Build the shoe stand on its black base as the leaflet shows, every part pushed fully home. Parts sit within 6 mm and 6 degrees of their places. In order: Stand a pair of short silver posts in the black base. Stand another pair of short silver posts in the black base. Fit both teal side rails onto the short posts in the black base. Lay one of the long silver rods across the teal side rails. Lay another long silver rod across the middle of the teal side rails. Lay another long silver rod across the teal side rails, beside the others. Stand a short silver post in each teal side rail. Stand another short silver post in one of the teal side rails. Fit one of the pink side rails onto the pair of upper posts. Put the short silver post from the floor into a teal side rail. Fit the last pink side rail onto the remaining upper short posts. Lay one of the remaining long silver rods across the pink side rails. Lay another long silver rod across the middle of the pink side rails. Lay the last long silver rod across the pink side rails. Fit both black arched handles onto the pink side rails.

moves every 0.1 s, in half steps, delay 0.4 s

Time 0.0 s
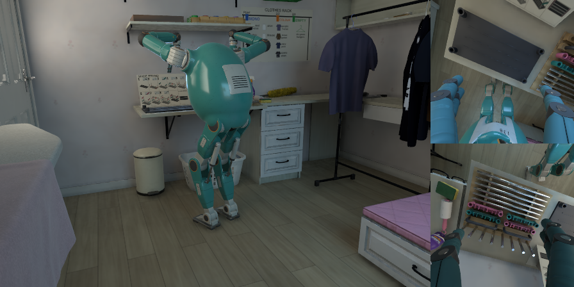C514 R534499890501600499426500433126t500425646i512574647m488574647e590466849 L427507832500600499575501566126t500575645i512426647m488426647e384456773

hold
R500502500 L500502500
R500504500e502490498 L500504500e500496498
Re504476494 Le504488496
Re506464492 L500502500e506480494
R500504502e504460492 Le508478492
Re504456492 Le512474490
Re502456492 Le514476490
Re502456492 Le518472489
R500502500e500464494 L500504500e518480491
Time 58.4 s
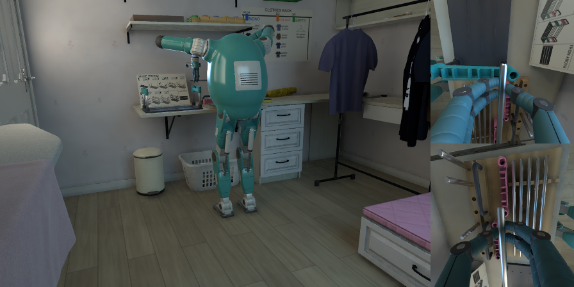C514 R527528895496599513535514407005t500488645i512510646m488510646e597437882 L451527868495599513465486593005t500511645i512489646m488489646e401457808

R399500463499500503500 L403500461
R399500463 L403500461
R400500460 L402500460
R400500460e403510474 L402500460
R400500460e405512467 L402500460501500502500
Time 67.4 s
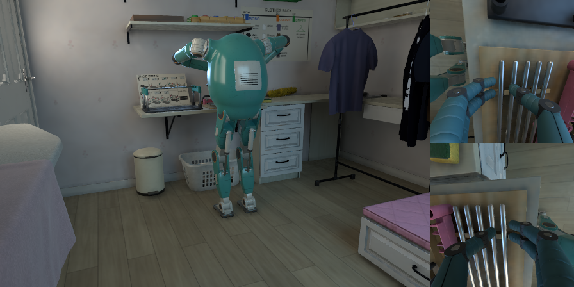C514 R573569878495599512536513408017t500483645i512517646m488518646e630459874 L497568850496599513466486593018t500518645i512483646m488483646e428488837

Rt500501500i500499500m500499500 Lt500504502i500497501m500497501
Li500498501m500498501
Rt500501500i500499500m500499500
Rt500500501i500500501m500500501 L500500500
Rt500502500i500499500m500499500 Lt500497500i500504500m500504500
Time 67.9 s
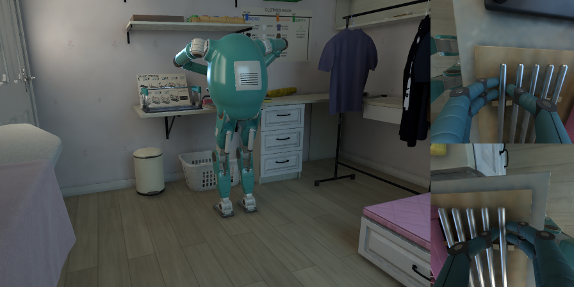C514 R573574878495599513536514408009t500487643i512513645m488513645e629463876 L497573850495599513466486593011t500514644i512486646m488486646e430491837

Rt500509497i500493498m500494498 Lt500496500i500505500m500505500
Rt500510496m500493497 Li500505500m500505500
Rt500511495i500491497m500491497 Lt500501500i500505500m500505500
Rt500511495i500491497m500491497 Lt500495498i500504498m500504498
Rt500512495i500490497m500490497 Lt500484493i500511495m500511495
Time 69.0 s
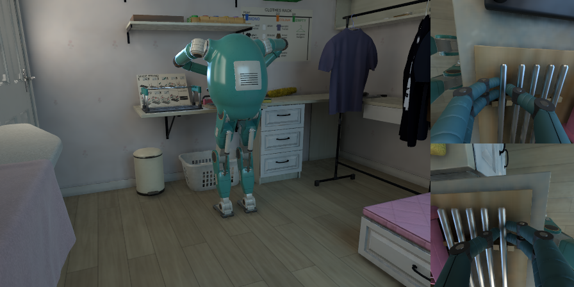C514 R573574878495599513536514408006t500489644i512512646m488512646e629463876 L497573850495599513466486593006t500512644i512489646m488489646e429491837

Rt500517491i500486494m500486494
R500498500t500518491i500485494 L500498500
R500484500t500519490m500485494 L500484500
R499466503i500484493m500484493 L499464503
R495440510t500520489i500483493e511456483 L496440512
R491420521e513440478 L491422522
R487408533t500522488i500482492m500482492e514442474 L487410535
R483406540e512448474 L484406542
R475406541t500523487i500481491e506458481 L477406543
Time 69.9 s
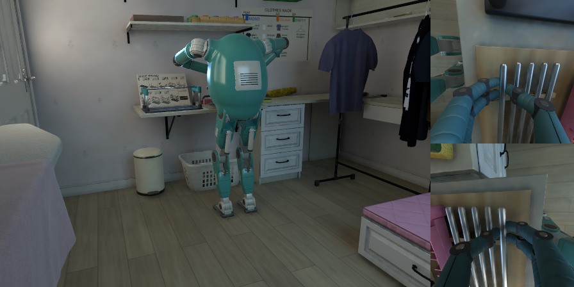C514 R573567879495599513536514408006t500489644i512512646m488512646e631458874 L496566851495599513466486593006t500512644i512489646m488489646e428486837

R465408538501500502500e491458488 L467408538
R444420523e469460507 L448420526
R424430509e451468524 L428432512
R407450492e429474539 L411452495
R398464483e411470542 L402464483
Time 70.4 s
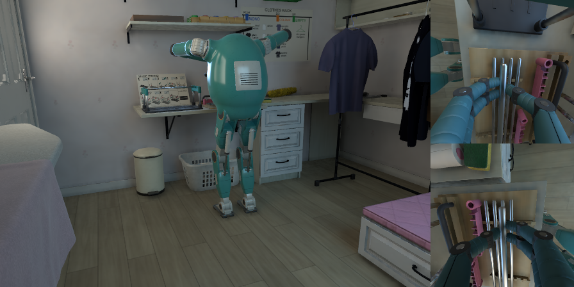C514 R567542889495599513537514408006t500490643i512512646m488512646e633445868 L491541861495599513466486593006t500512644i512489646m488489646e423468835

R394476473 L399474476
R394484467 L397486470
R394494462 L400494467
R394498462499500503500e391490523 L399496465
R396500460 L399500463
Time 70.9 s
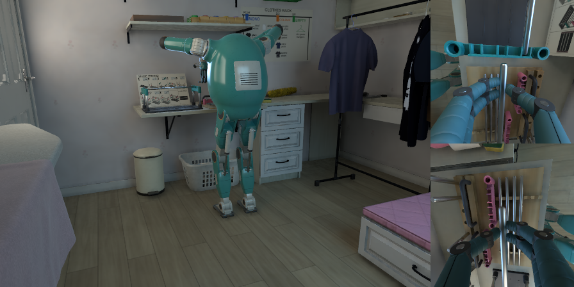C514 R543529887496599514537514408006t500490643i512512646m488512646e613436877 L467528859495599513466486593006t500512644i512489646m488489646e406458815

R395498458 L400502460
R396500460 L400504460501500502500
R396502460e394504495 L401502462
R396502460499500503500e395506488 L401502462
R396500460e399510482 L398502461
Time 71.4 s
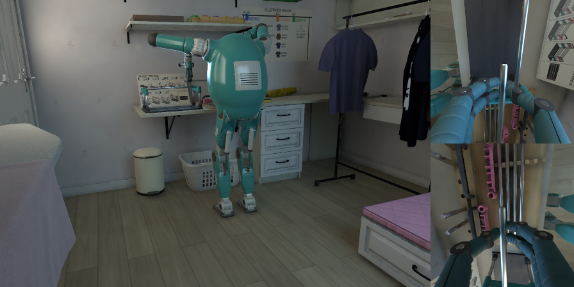C514 R516527877496599513536514408006t500490643i512512646m488512646e584434882 L439526850496599513466487593006t500512644i512489646m488489646e394455786

R396500460 L398502461
R396500460 L400502460
R396502462 L400504460
R396500462 L399504463
R396502462 L398504461
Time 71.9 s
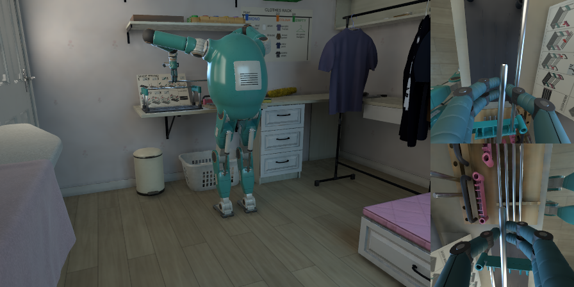C514 R489527866495599513536514408006t500490643i512513646m488512646e556436879 L412526839495599513466486593006t500512644i512489646m488489646e393452762

R399504463 L403506461498500501500
R411512467 L412514464
R426520474 L428524471
R456526484 L457528482499500503500
R481524494 L482526492
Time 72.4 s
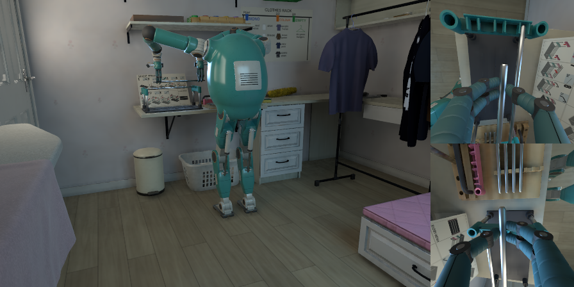C514 R461528856495599513536514408006t500490643i512513646m488512646e532443868 L385526829496599513466486593006t500512644i512489646m488489646e396449750

R496514500 L497518497
R498504501500502500500 L502508499500500500500
R500500500
hold
hold
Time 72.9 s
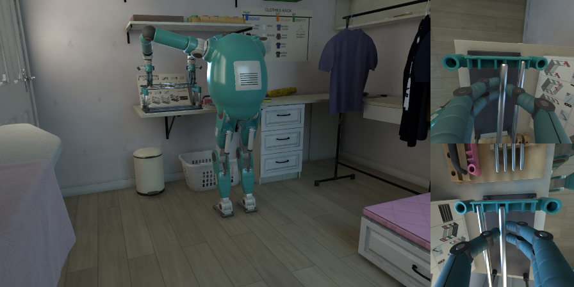C514 R451533851495599513536514408006t500490643i512512646m488512646e523450861 L374531825495599513466486593006t500512644i512489646m488489646e396450749

hold
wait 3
R499506503 L502512499
R498514507 L504522499
R500520504 L504526499
R501520502 L502526499
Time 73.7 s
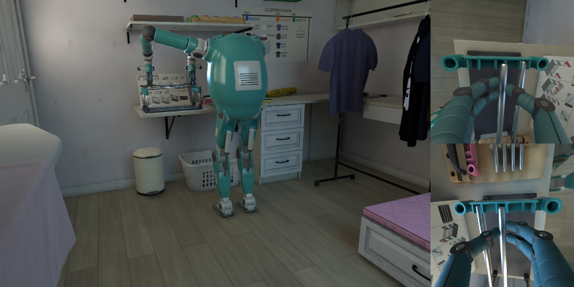C514 R451533851495599513536514408006t500490643i512512646m488512646e523450861 L374532825495599513466486593006t500512644i512489646m488489646e396450749

R500520500 L502526499
R498522501 L500522500
R498520501 L499520498
R500518500 L499522498
R498510501 L500514500
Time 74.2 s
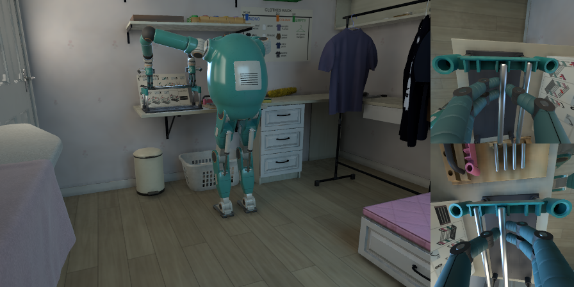C514 R451538852495599513536514408006t500490643i512512646m488512646e522453861 L375538825495599513466486593006t500512644i512489646m488490646e395451751

hold
hold
R500502500t500518490i500486494m500486494 L502508499t500481491i500515494m500515494
R500500500t500506497i500495498m500495498 L502504499t500493497i500505498m500505498
R500498500t500499500i500501500m500501500 L500502500t500501500i500499500m500499500
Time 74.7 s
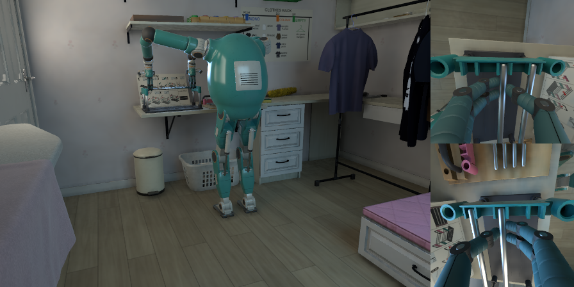C514 R451541852495599513536514408006t500490643i512512646m488512646e521455861 L374540825495599514466486593005t500512644i512490646m488490646e395451751

R500494500t500498500i500502500m500502500 L500496500500500500500t500502500i500498500m500498500
R498484501t500497500i500503500m500503500 L500484500t500503500i500497500m500497500
R501472502501500502500t500497500i500503500m500503500 L503468501t500504500i500496500m500496500
R512460504 L517452505t500504500i500495500m500494500
R525454505t500496501i500502500m500503500 L535444508i500495500
R545464511t500496501i500502500 L562450518
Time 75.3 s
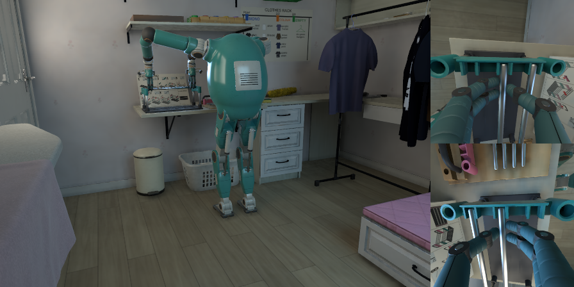C514 R451540852495599513536514408010t500487644i512515646m488515646e522454861 L375539825495599513466486593011t500515645i512487646m488487646e395451751

R566480516 L586462524t500501500
R583498523t500497501e562466541 L600478527
R590510524e566470540 L605488529
R592520524 L605496529
R592526524 L605502529e488508549
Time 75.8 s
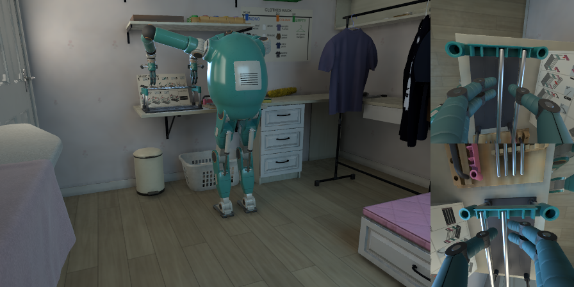C514 R458530854494599514535515408019t500482645i512518646m488518646e531445867 L385527827495599513466486593020t500519645i512482646m488482646e397448749

R593530525 L607506529e488506560
R591532526 L607504529499500498500
R590534524 L606508527
R590532524499500498500 L605508529
R590532524 L605508529
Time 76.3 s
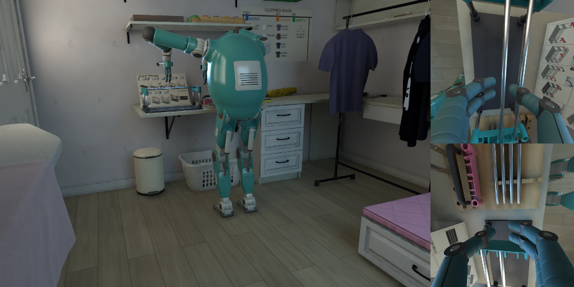C514 R482534860494599514535515408021t500480645i512518646m488519646e549439877 L413524835494599513466486593021t500519645i512481646m488481646e394450760

R590534524e569506519 L606508527501498497500e512514607
R590534524e569506515 L606506527e522510611
R592534524e573510513 L606508527499500498500e533514618
R592532524e578512509 L606512527e544520618
R593532525e579514507 L604520528e555524614
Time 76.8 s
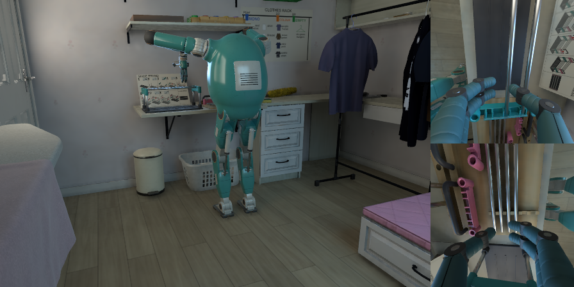C514 R507543867494599513535514408021t500480645i512518646m488519646e568441884 L441526843494599513466486593021t500519645i512481646m488481646e394455786

R591532526e582516502 L600528527e561526607
R592534524e582518497 L596542524e569536600
R592532524e586520491 L589554522e571546587
R590532524501500497500e599532485 L580566519e567552571
R592534524e607544477 L566584516e558562553
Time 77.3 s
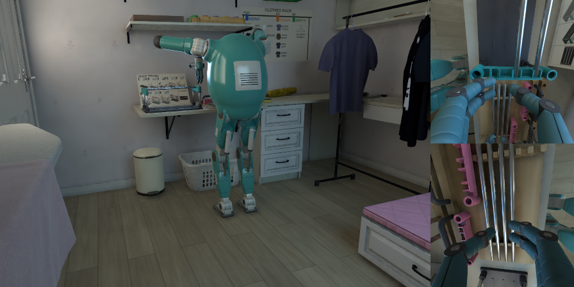C514 R532551874494599513535514407021t500480645i512518646m488519646e590444886 L470530850495599513466486593021t500519645i512481646m488481646e407460817

R592532524e601536469 L550592514e548566538
R583528523e585526464 L531590508
R568524517e570524465 L516582503
R547516512 L506558500
R531512508 L502538499
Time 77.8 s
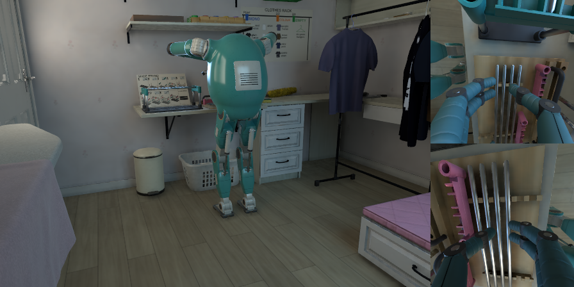C514 R556560880495599512535514407021t500480645i512518646m488519646e617452881 L491548856495599513466486593021t500519645i512481646m488481646e424475835

L500516500
R503502501
R500500500
hold
hold
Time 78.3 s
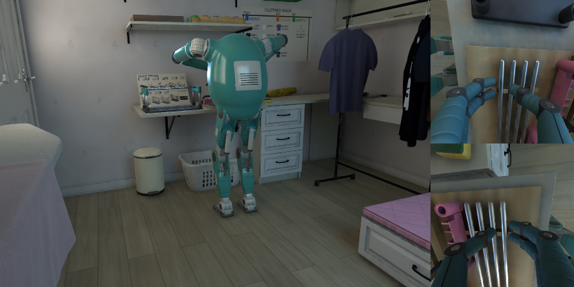C514 R570565884494599512535514407021t500480645i512518646m488519646e628456875 L495564856495599513466486593021t500519645i512481646m488481646e427485836

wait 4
R500516500502500499500t500502500i500499500m500499500 L500516504t500499500i500501500m500501500
R501532502t500509497i500494498m500494498 L498532505500502500500t500491497i500507498m500507498
R501536502t500502499i500499500m500499500 L499536503t500499500i500501500m500501500
R501530502t500509497i500493498m500493498 L501530502t500490497i500508498m500508498
R499524498t500498501i500501501m500500501 L502524499t500502502i500499501m500499501
R500516500t500503500i500498500m500498500 L499516498t500496499i500503499m500504499
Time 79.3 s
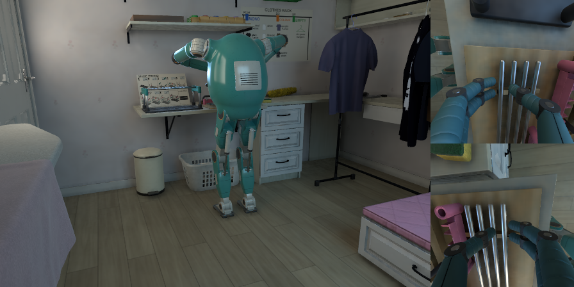C514 R570568884495599513535514408020t500481645i512518646m488518646e627458876 L494567857495599513466486593021t500519645i512481646m488482646e427487836

Rt500504499i500497499m500497499 L500508500t500505502i500497501m500497501
R500502500t500497502i500502501m500502501 Lt500505502i500498501m500498501
Rt500495502
Rt500494502 Lt500505502
Rt500495502 Lt500505502
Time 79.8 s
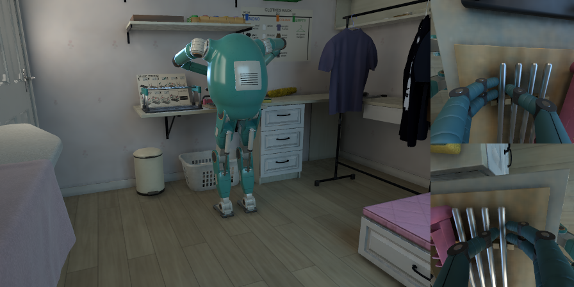C514 R570574884495599513535514408011t500486644i512514646m488514646e626462878 L494573857495599513467486593010t500513644i512486645m488486645e428490836

Rt500503501i500496500m500496500 Lt500498501i500504500m500505500
Rm500495500 Lt500497501
Rt500505500i500495500 Lt500496500i500504500
Rt500501500i500498500m500499500 Lt500501500i500502500m500500499
Rt500509496i500494497m500494497 Lt500492496i500506497m500507497
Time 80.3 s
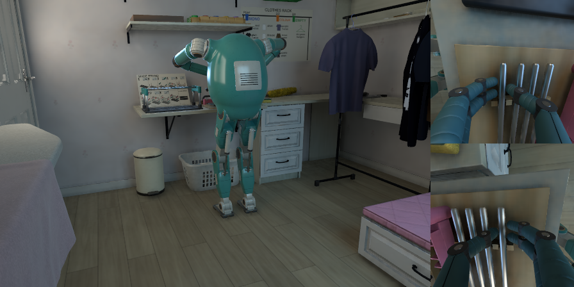C514 R570574884495599513535514408014t500485645i512516646m488516646e626462878 L495573857495599513467486593014t500515645i512484646m488484646e428491836

Rt500518491i500486494m500486494 Lt500482491i500514494m500515494
Rt500527484i500480490m500479490 Lt500474485i500520490m500521490
Li500519491m500520491
Rt500525486i500480491
Lt500476487i500519491
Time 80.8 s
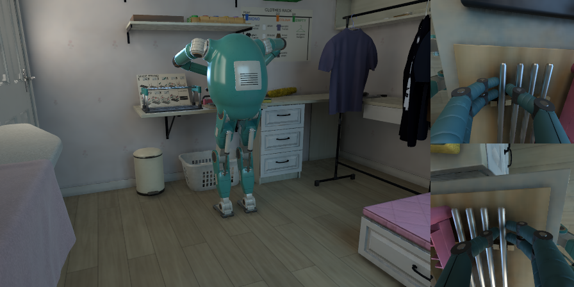C514 R570574884495599513535514408007t500488645i512512646m488512646e626462878 L494573857495599513466486593007t500512645i512488646m488488646e428491836

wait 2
R500484500 L500484500
R499462498e505472492 L497462499
R497436499e513454482 L496436500e489454504
R492416496e518448474 L493416498e485440501
R483400495e519444470 L484400497e476430492
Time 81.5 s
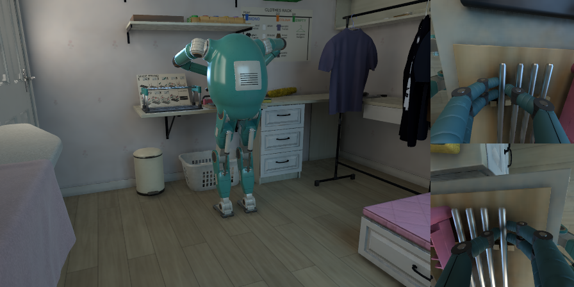C514 R570574884495599513535514408005t500490644i512512646m488512646e626462877 L494573857495599513467486593006t500511644i512488646m488488646e428490836

R473400491e508450476 L475400490e468430482
R457402486e493454488 L461404487e457432469
R442408483e475456501 L447410483e447434454
R428424478e451460518 L432422478e438442438
R415436472e431462528 L418436475e432450421
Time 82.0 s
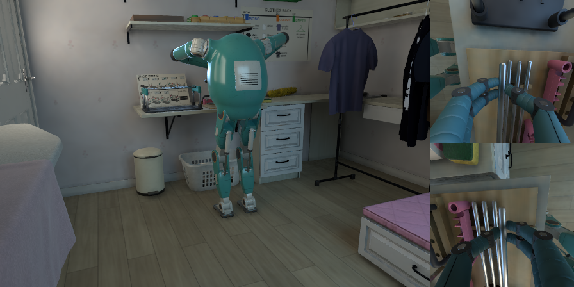C514 R568553883495599514535515408005t500490644i512512646m488512646e630448871 L492552856495599513467486593006t500511644i512488646m488488646e422474834

R403452470e411464535 L409452472e431460406
R398466467e396468536 L403466470e435468394
R396480466499500503500e390476532 L400480467
R393488465e384484526 L399490465
R392496463e380492521 L399496465500498500500
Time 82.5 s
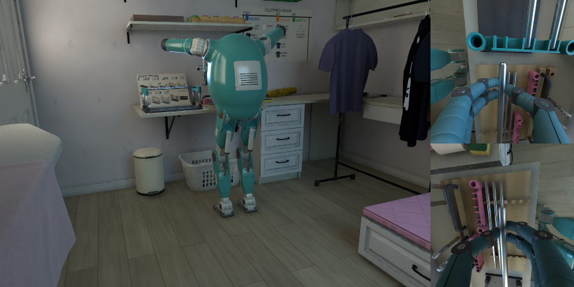C514 R551532877496599514536514408005t500490644i512512646m488512646e616437876 L474531850495599513467486593006t500511644i512488646m488488646e406459815

R392498463e381498512 L398500465
R392500461t500523487i500479490m500479490e382502503 L397502464
R392498461499500503500e386504493 L399500463
R394500461e391508487 L399502463
R394500462e395512481 L399502463t500477488i500520491m500521490
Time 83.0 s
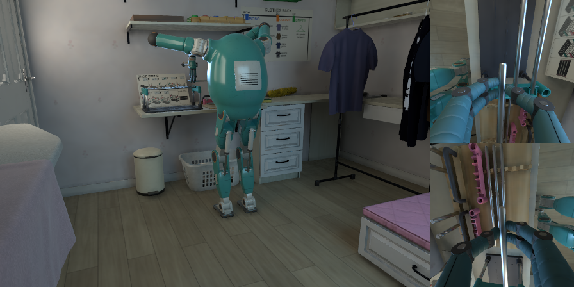C514 R523528868496599514536514408005t500490644i512512646m488512646e584433882 L447527841495599513466486593006t500511644i512488646m488488646e393454782

R394502461e399516476 L400504460
R394500461e405516469 L397500459501500502500
R394500461e408520464 L399502458
R394500460e411524461 L399504458
R394500461e415526455 L399504458
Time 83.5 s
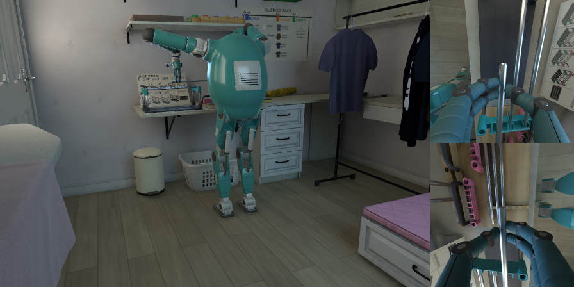C514 R496528858496599513535514408005t500490644i512512646m488512646e555435878 L419527831496599513466487593006t500511644i512488646m488488646e395449754

R396504462e419530449 L401506458
R408512464 L411512461
R423520471 L425522466498500501500
R451524484 L454528481
R477522496 L480526492
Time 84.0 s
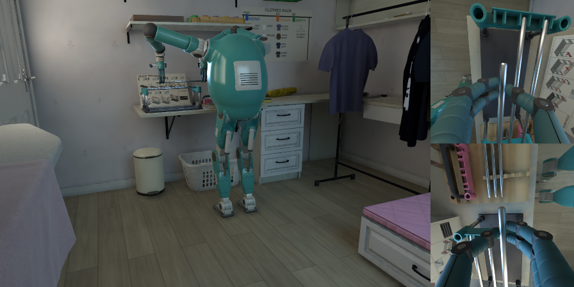C514 R468528847496599513535514408005t500490644i512512646m488512646e531441866 L392527819496599513466486593006t500511644i512488646m488488646e401446740

R494514502 L496516500
hold
hold
hold
hold
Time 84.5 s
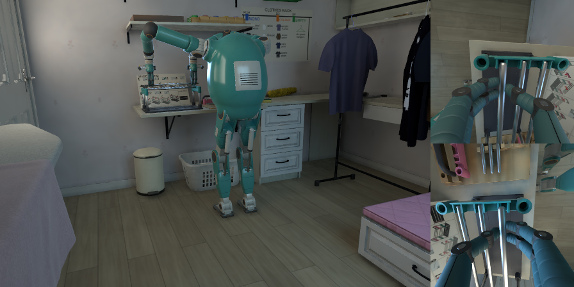C514 R455533841496599514536514408005t500490644i512512646m488512646e522448859 L379532814496599513466486593006t500511644i512488646m488488646e401446740

R499500503
L502504499
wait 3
R501506502 L501512502
R501512504 L503522503
R501518504 L503526503
R499520503 L501526502
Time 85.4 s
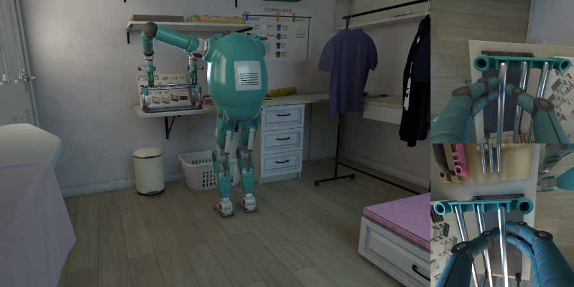C514 R455534841495599514536514408005t500490644i512512646m488512646e522448859 L379532813496599513466486593006t500511644i512488646m488489646e401446739

R499522503 L500526500
R499522503 L502526499
R499518503 L503522501
R499516503 L502522499
R499512503
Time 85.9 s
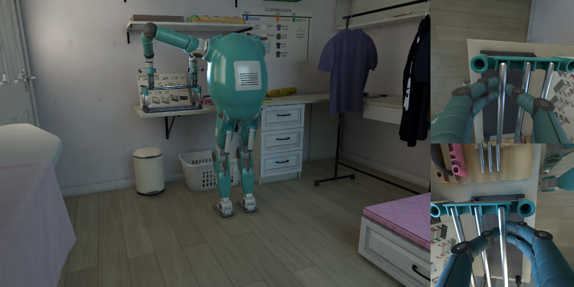C514 R455538841495599514536514408005t500490644i512512646m488512646e522450860 L379537814496599513465486593006t500511644i512488646m488489646e400447742

hold
L500514500
hold
Rt500517492i500484493m500484493 Lt500482491i500515493m500515493
R499502503t500506498i500494498m500494498 L500510500t500494497i500505498m500505498
